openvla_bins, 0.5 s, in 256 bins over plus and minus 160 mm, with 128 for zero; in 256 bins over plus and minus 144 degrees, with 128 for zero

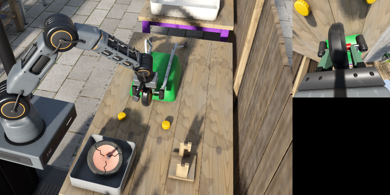R 5 -43 1324, 8 43 90, -98 -14 15, 48. Camera 1026, 1 -74 -68

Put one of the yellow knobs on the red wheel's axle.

127 123 120 128 128 128 140
